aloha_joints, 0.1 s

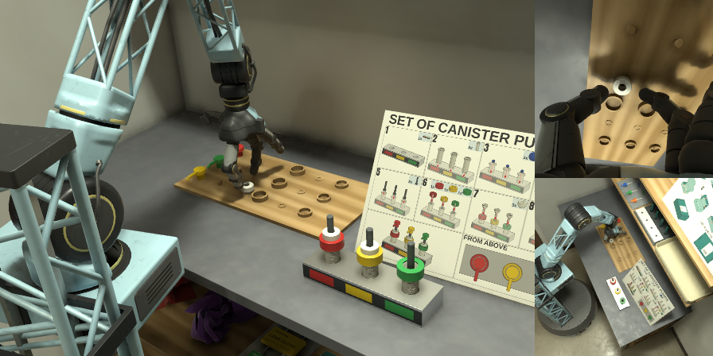R joints 21 31 21 118 -20 34 21, 625 -36 911, 0 -1 -100, 99 -12 0, 47, tips 0 -36 176, 30 124 157, 0 34 178, -30 124 157. Torso joints 503. Camera -602 -660 1637, 80 37 -48, 37 -92 -10
[0.366, 0.548, 0.369, 2.062, -0.353, 0.594, 0.373, 0.31, 0.000, -0.036, 0.176, 0.030, 0.124, 0.157, 0.000, 0.034, 0.178, -0.030, 0.124, 0.157, 0.503]

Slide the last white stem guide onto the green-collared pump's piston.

[0.353, 0.568, 0.354, 2.070, -0.366, 0.567, 0.385, 0.31, 0.000, -0.036, 0.176, 0.030, 0.125, 0.157, 0.000, 0.034, 0.178, -0.030, 0.124, 0.157, 0.503]
